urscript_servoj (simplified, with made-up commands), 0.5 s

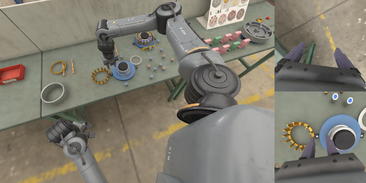R joints 81 68 -94 88 -72 -11 -25, 495 -499 91, 14 -11 -98, -72 -70 -2, 35. L joints 23 -10 -37 91 14 -115 25, 461 -35 84, 0 0 -100, 0 100 0, 94. Torso joints 444. Base. Head -73 64. Camera 177 -59 736, 12 -42 -90, -96 -29 0
right: servoj([1.4073, 1.1919, -1.6430, 1.5395, -1.2499, -0.2001, -0.4374])
right: rq_move(160)
left: servoj([0.3933, -0.1755, -0.6483, 1.5805, 0.2427, -2.0089, 0.4410])
left: rq_move(0)
set_torso([0.444])
set_base([0.000, 0.000, 0.0000])
set_head([-1.2814, 1.1181])

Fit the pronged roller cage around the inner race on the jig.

right: servoj([1.3950, 0.9713, -1.6267, 1.1815, -1.3412, -0.0075, -0.5028])
right: rq_move(199)
left: servoj([0.3917, -0.1763, -0.6473, 1.5770, 0.2429, -2.0043, 0.4398])
set_torso([0.447])
